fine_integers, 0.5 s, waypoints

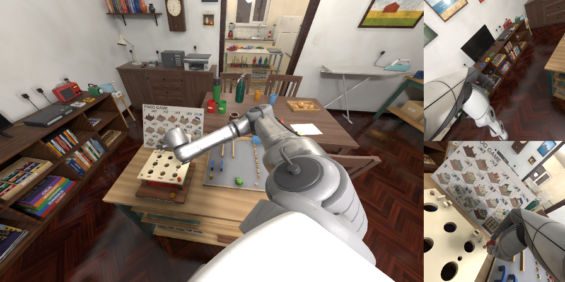R 610 -318 150, -3 -12 -99, 75 -66 6, 4, tips 16 37 134, 17 65 135, 7 48 71, -11 37 71. L 353 419 492, -1 0 -100, -97 -26 1, 104, tips 9 10 133, 25 -112 135, 6 -113 135, -11 -113 131. Base. Head -42 42. Camera 116 -55 720, 55 -50 -67, -67 -74 0
61008,-31751,15017,27711,12563,-1162,352,1625,3650,13403,1730,6487,13550,674,4758,7135,-1065,3683,7051,35288,41947,49198,24871,-19129,-64,10370,877,990,13309,2491,-11246,13485,648,-11256,13531,-1138,-11320,13130,0,0,0,-7333,7345

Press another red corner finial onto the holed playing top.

61018,-31713,14505,27734,12593,-1023,0,1882,5340,12840,1979,4827,12945,665,4751,7163,-1066,3675,7050,35296,41952,49197,24870,-19126,-56,10370,877,990,13309,2491,-11247,13484,648,-11254,13532,-1139,-11320,13130,3,-2,-1,-7329,7344
